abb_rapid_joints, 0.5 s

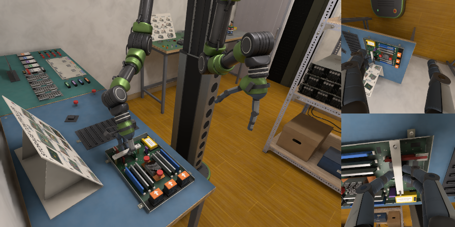R joints -33 23 54 37 -56 114, 510 130 62, -1 0 -100, -10 -99 0, 18, tips 0 -18 145, 12 17 147, -12 17 147. L joints 57 -14 142 -5 -101 -146, 257 435 304, 18 -26 -95, 4 97 -25, 126, tips 0 75 146, 12 -74 147, -12 -74 146. Torso joints 827. Base. Camera 872 681 702, -62 -55 -57, -70 71 7
T_ROB_R: MoveAbsJ [-33.3,23.3,53.7,37.5,-55.8,113.8], vmax, fine, tool0;
T_ROB_R: g_MoveTo 17.6;
T_ROB_R: Set_thumb [0.0,-18.1,145.3];
T_ROB_R: Set_index [11.5,16.6,146.8];
T_ROB_R: Set_middle [-11.5,16.7,146.6];
T_ROB_L: MoveAbsJ [57.0,-14.0,141.5,-5.1,-100.6,-146.4], vmax, fine, tool0;
T_ROB_L: g_MoveTo 126.1;
T_ROB_L: Set_thumb [0.0,75.4,145.8];
T_ROB_L: Set_index [11.5,-74.1,146.5];
T_ROB_L: Set_middle [-11.5,-73.8,146.4];
Set_torso [827.4];
Set_base [0.0,0.0,0.0];

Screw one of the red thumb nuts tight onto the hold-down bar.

T_ROB_R: MoveAbsJ [-33.2,23.1,54.1,37.4,-56.0,113.9], vmax, fine, tool0;
T_ROB_R: g_MoveTo 27.5;
T_ROB_R: Set_thumb [0.0,-23.1,145.3];
T_ROB_R: Set_index [11.5,21.6,146.8];
T_ROB_R: Set_middle [-11.5,21.7,146.6];
T_ROB_L: Set_index [11.5,-74.1,146.3];
T_ROB_L: Set_middle [-11.5,-73.7,146.4];
